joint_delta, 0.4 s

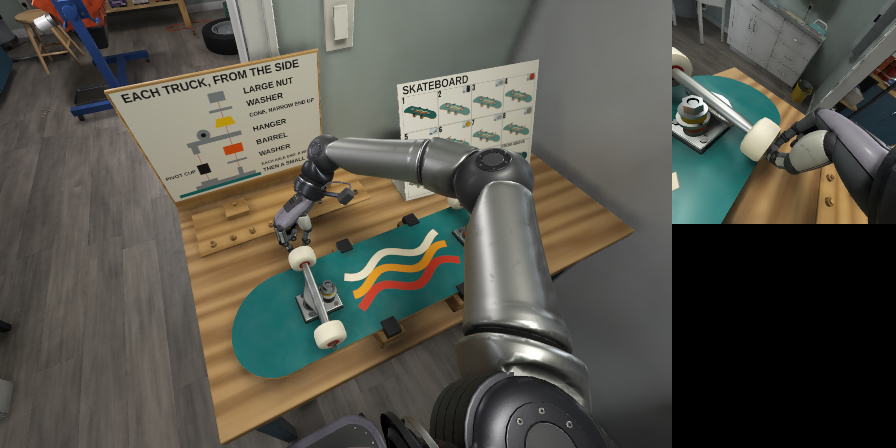R joints 98 44 64 80 -36 -69 -64, 470 -109 108, -34 1 -94, 2 100 0, 3, tips 13 27 104, 13 49 106, 6 37 62, -8 34 55. Torso joints 790. Base. Head -25 52. Camera 119 -34 636, 56 -26 -79, -42 -91 0

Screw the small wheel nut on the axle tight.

R569416438521386483666497t502519493i504481492m500500496r500500497 T499 B500500500
